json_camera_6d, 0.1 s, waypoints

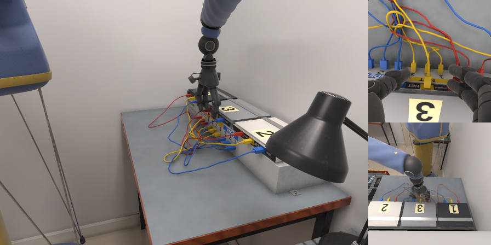R 103 -52 1042, 4 91 41, -34 -37 86, 70, tips 0 -47 176, 15 45 176, -15 46 176. Camera 464, -1 -93 -36
{"arm": {"position": [0.103, -0.052, 1.042], "rotation": [-0.939, 0.176, -0.296, -0.342, -0.373, 0.862], "gripper": 0.070, "thumb": [0.000, -0.047, 0.176], "index": [0.015, 0.045, 0.176], "middle": [-0.015, 0.046, 0.176]}}

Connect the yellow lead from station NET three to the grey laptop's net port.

{"arm": {"position": [0.079, -0.082, 1.021], "rotation": [-0.938, 0.176, -0.298, -0.343, -0.358, 0.868], "gripper": 0.071, "thumb": [0.000, -0.048, 0.175], "index": [0.015, 0.047, 0.176], "middle": [-0.015, 0.046, 0.176]}}
